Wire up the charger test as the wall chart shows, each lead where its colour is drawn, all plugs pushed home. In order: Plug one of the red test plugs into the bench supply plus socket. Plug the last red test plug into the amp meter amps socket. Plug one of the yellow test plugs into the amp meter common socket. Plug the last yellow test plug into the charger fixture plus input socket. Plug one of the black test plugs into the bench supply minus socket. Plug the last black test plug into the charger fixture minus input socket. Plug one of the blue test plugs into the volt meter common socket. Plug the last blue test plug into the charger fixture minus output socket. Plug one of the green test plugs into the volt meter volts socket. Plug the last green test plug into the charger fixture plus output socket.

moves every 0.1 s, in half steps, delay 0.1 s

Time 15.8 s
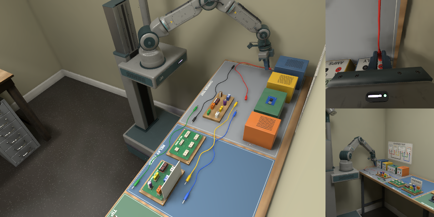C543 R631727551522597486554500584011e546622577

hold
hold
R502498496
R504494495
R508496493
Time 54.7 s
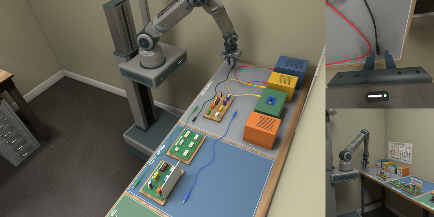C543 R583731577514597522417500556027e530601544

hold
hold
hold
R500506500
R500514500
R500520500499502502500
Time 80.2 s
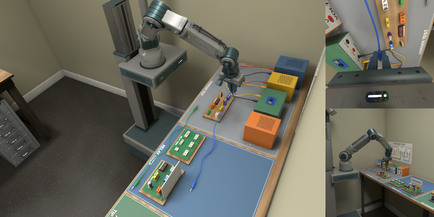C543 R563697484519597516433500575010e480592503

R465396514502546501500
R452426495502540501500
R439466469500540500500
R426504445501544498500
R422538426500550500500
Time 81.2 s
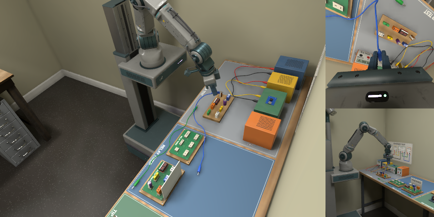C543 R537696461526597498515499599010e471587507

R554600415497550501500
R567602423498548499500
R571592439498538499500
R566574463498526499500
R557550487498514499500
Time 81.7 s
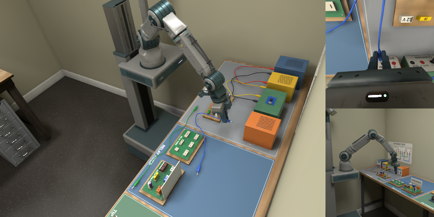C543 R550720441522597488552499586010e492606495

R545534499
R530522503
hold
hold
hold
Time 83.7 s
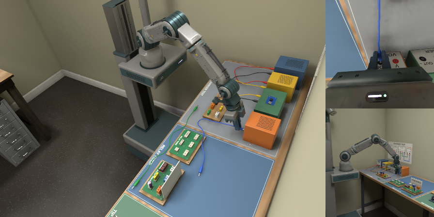C543 R562727439522597486555499583010e500614494

R513500491
R512500493
R512500493498500499500
R513500491
R516500490
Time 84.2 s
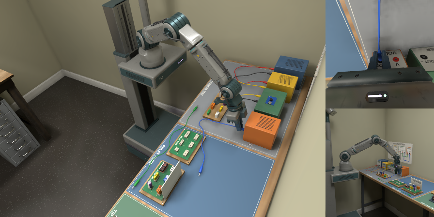C543 R564727438521597487555499583010e502616494

R516500490
R516500490
R519500487
R523500484
R503502499500500500500
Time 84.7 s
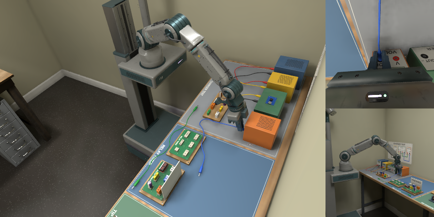C543 R564726437520597488555499584010e502617494

R503502499497500496500
hold
hold
R505500498
hold
hold
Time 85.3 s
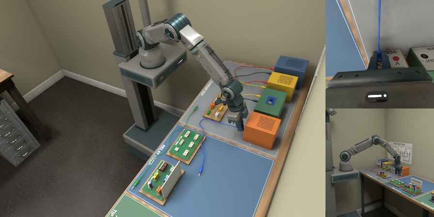C543 R564727437521597487555499584010e502616494

R503498499497500496500
R499498502
R497498501
R496498503500500500500
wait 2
R500498500
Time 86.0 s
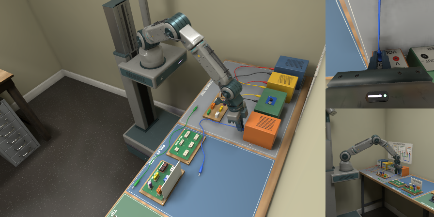C543 R564727437522597486555500583010e501615494

hold
hold
hold
R499500502500500500524
hold
hold
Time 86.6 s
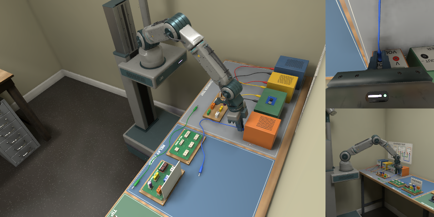C543 R564727437522597486555500584033e502615494

hold
R498498499
R492486503
R484468510
R475454510500506500500
R467450504500514500500
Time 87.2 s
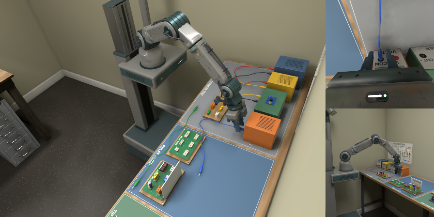C543 R562723439522597486555500583034e499610496

R451456481500528500500
R430464456500540500500
R419474433500552500500
R414486424500560500500
R420494420500564500500
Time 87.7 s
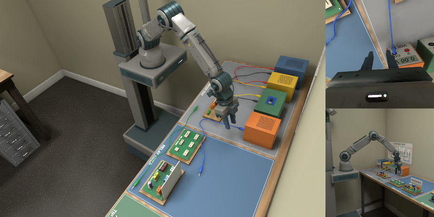C543 R546713429516597480579500562034e495604498

R424498422500564500500
R426502423500564500500
R427506426499564502500
R426512423499564502500
R424518422500564500500
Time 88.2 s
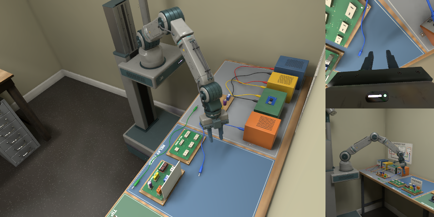C543 R527714410503597474600500510034e497611494

R425532425500560500500
R432544433500552500500
R453554454500540500500
R476560475500528500500
R493554492499516502500
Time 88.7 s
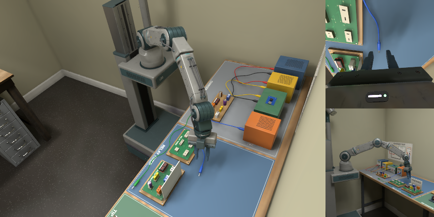C543 R511724395492597476594500465034e497629485

R498546499
R500528500
R500514500
hold
hold
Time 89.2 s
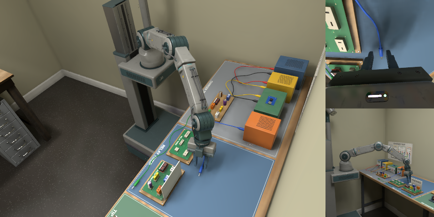C543 R511732394490597476592500461034e498634484

hold
R502506501
R503514499498500499500
R504520497
R502520496
R501516498501500498500
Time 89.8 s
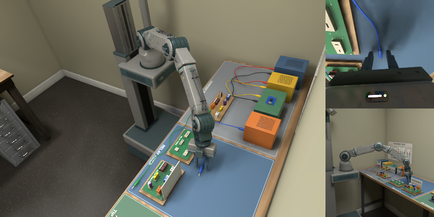C543 R511735394490596476592500461034e498636483

R501510498
hold
R500502500
hold
hold
R500502500500500500466
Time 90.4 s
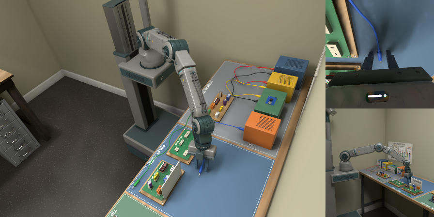C543 R511736394491597476592499461034e498637483

hold
hold
hold
R506492496
R518476491500498500500
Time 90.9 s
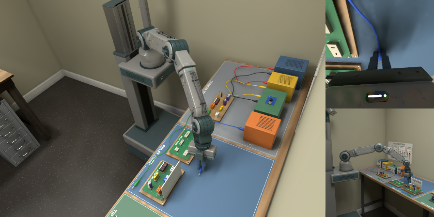C543 R511736393490597476592499461011e498637483

R532456489498494499500
R542444491498488499500
R559434506500478500500
R580426527500466500500
R593428555500456500500
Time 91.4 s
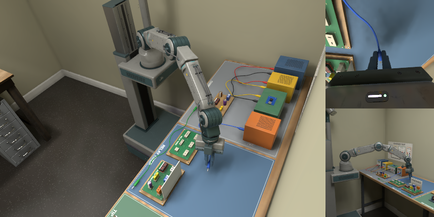C543 R524722394494597475597499475011e501632486

R594438582500450500500
R585450600499446502500
R581460614500442500500
R574468624502440501500
R568474627502438501500
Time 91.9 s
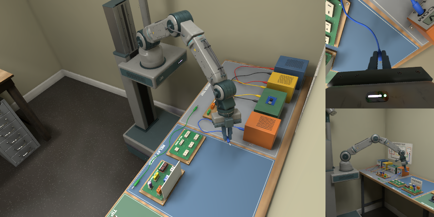C543 R548709422508596475596500528011e504609500

R565478630500438500500
R564484632500440500500e484442543
R564494632502444501500
R564508627502448501500
R563528614502452501500
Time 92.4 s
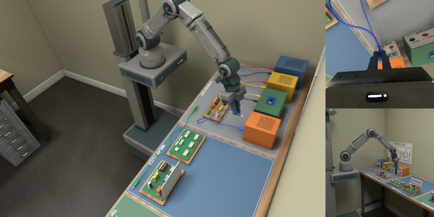C543 R563707451518597481574500568011e503596511

R558548592500460500500
R550566563500470500500
R538576540501480498500
R529568523501488498500
R521552512
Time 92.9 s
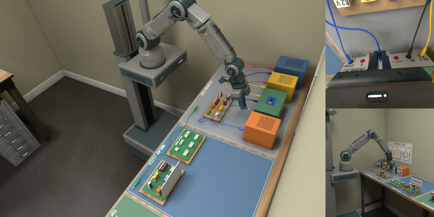C543 R575723467522596486555499584011e511603510

R513530506
R505514503
R500504500
hold
hold
hold
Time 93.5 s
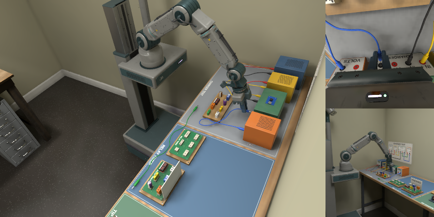C543 R576727467523596486554499584011e513606510

R502498496
R505496494
R508496493
R510498494
R510500494
R510500494
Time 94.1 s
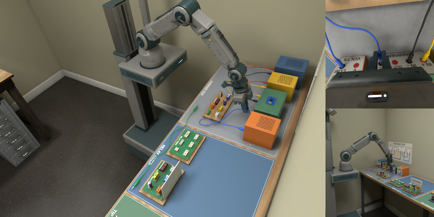C543 R578726466523596486555499584011e514607509

R510500494
R511498492
R511498492
R514498489
R516500490
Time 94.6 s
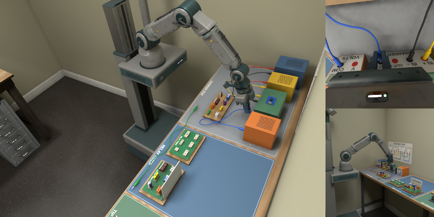C543 R580726465522597487554499584011e515609509

R513498491
R516500490
R517500488
R519500487
R523500484
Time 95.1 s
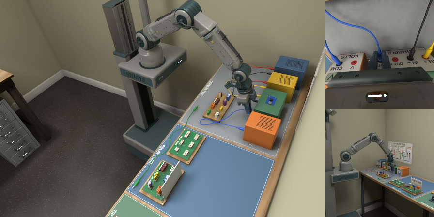C543 R581726464521597487554499584011e515610508

R520500485
R521500483
R503502499500500500500
R504502497497500496500
hold
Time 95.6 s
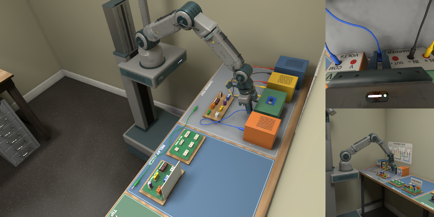C543 R582726464521597488554499584011e515610508

R504500497
hold
hold
R503498499
R499498502
hold
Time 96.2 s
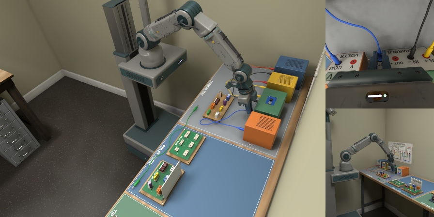C543 R582727464521597487554499584011e515610508

hold
R497498501498500499524
hold
hold
hold
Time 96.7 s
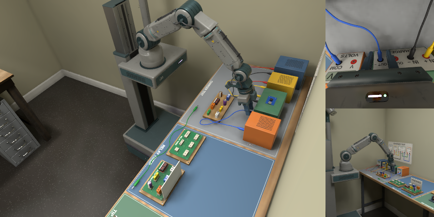C543 R581726464522597486554500584035e515609509

R499498502
R493482506
R484466510
R473452516500492500500
R461450521500480500500
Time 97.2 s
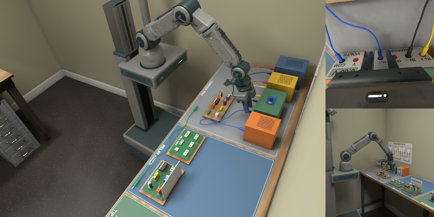C543 R578721466522597486553500585035e512604511

R439456526500464500500
R419468530500452500500
R408480532500444500500
R410490531500442500500
R413496530500440500500
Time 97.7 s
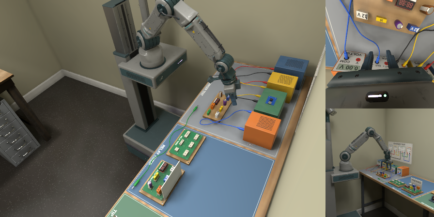C543 R560713473526596496515500599035e491593507

R416500529500440500500
R416502527502440501500
R416504527502440501500
R416506527502440501500
R414510528500440500500
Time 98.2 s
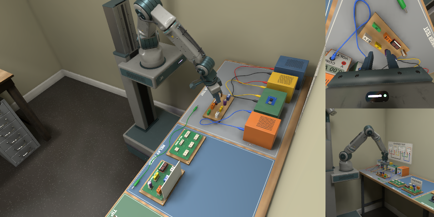C543 R539713481525596509464500593035e470592500

R411516529500442500500
R409522528500442500500
R416534527502446501500
R430546522502454501500
R456554514502466501500
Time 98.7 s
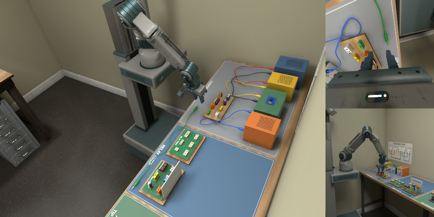C543 R518720488518596520425500566035e454596496

R477556507500476500500
R495550502
R500540500
R501522498499500502500
hold
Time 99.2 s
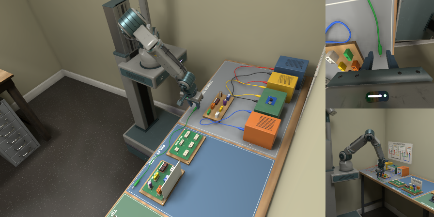C543 R515731489516596522418500557035e456603490

R500500500
hold
hold
R498506499
R497514501
R496520500
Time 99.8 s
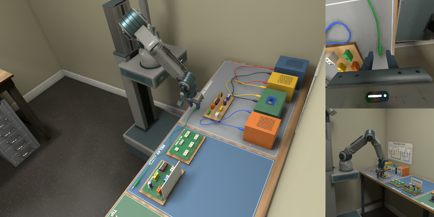C543 R515732488515596522418500557035e457604489

R496520500499500502500
R498516499
R500512500
hold
hold
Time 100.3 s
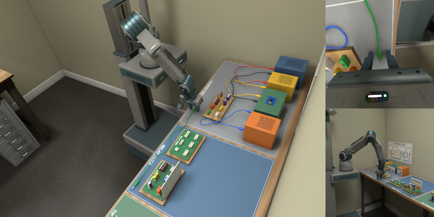C543 R514736488515597522418500557035e458606488

hold
R497500501500500500466
hold
hold
hold
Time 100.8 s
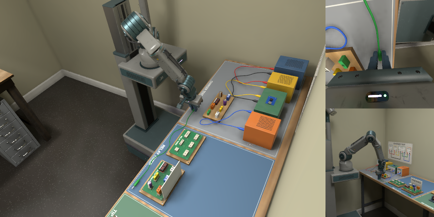C543 R514736489515597521418500557010e458606488

R504490497
R510470494
R519452489500510500500
R527440484500526500500
R542442476500542500500
R559452464498554499500
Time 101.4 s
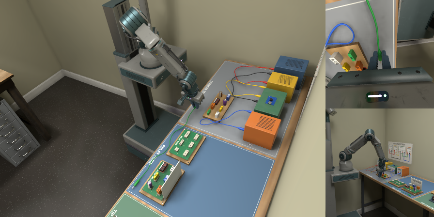C543 R518726486517597520425500567010e458599493

R571470458498560499500
R572486459500564500500
R570494460500564500500
R566498458500564500500
R564498457498564499500
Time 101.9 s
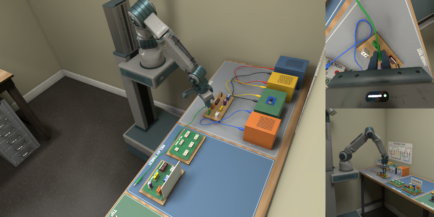C543 R535721476524597508470500595010e472596497

R563498457498564499500
R564496453498562499500
R563494450500562500500
R566496445500564500500
R568500439500564500500
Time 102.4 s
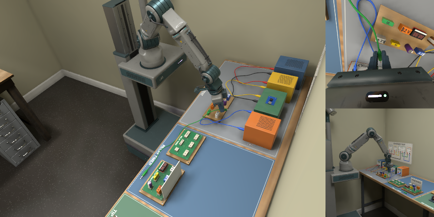C543 R551720464525597494524500597010e491597502

R565510442498552499500
R549520452498534499500
R533528467500518500500
R522530477
R511524485
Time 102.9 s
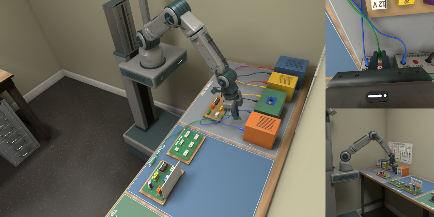C543 R563724452521597486555500584010e505607502

hold
hold
hold
R502500501
hold
R504498500
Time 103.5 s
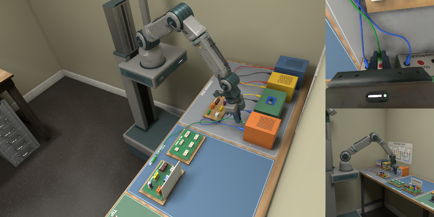C543 R564727450521597486555500584010e505608501

R507498499
R508498497
R508500497
R507500494
R507500494
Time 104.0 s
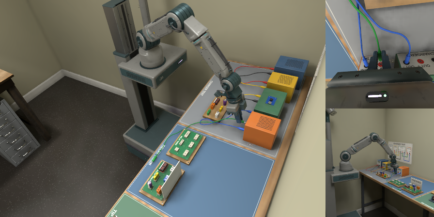C543 R566726450521597486555500584010e506609501

R510500494
R510500494
R510500494
R510500494
R512500493
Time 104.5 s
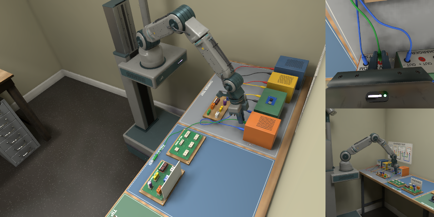C543 R568726448521597487555500584010e507611501

R515500492498500499500
R512500493
R512500493
R516500490
R519500489
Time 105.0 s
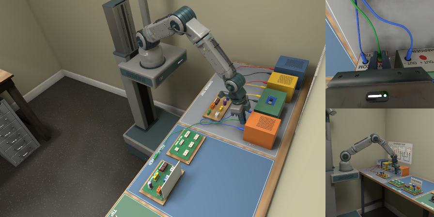C543 R569726447521597487555500584010e508612501

R519500489
R516500490
R519500487
R523500484
R503502499500500500500
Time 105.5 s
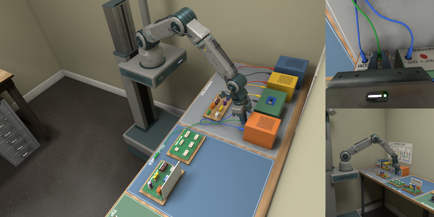C543 R570726447520597487555500584010e509614500

R504502497497500496500
hold
hold
hold
hold
R502498501
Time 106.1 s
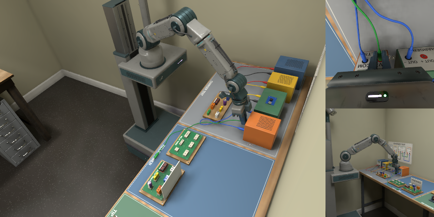C543 R570727447520597487555500584010e509613500

R499498502497500496500
hold
R498498504
R498498504500500500500
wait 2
R500498500
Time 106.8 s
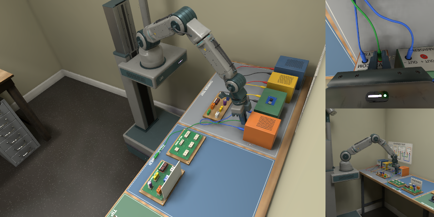C543 R570727447521597486555500584010e508612501

hold
hold
hold
R499500502500500500521
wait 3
R497492501
